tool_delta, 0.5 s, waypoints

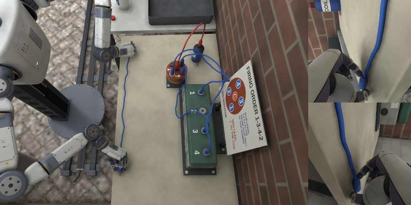R -190 1017 70, 3 64 -77, 100 -1 4, 16, tips 15 25 124, 15 69 126, 6 43 74, -10 40 66, -21 39 60. L -169 1017 727, 6 64 76, -100 0 8, 16, tips 15 -25 124, 15 -69 126, 6 -43 74, -10 -40 66, -21 -39 59. Base. Camera 1031, -3 93 36, 100 3 0

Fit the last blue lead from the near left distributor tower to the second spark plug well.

R503500502500500500501t500500501i500500500m500500500r500500500l500500500 L502500502500500500501t501501501i499500500m500500500r500500500l500500500 B500500500
